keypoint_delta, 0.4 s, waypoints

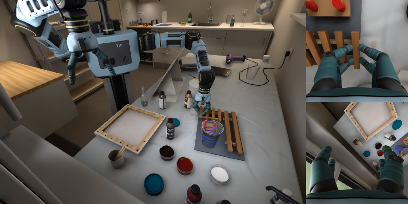R -216 194 460, 0 100 0, 93 0 36, 112, tips 19 -66 131, 19 66 131, -19 66 131, -19 -66 131. L 256 561 692, 0 100 0, -95 0 32, 8, tips 18 9 129, 19 -15 131, -19 -13 131, -19 11 130. Base. Camera 602, -3 57 82, 100 6 0

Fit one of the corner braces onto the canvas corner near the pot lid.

R500500500499500500499500501 L464434492508500495493500503t500467475i500550453m500549451r500453455 B500500500
